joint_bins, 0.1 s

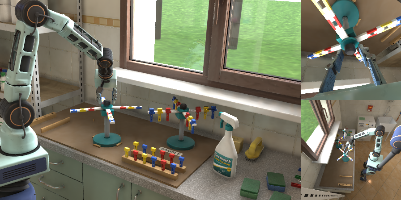R joints 4 8 4 121 44 40 -88, 488 125 1130, 30 45 -84, -83 55 0, 50. Torso joints 431. Base. Camera -347 -1251 1695, 59 74 -33, 79 -61 4

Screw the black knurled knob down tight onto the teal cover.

125 138 130 108 106 150 115 92 128 128 128 128
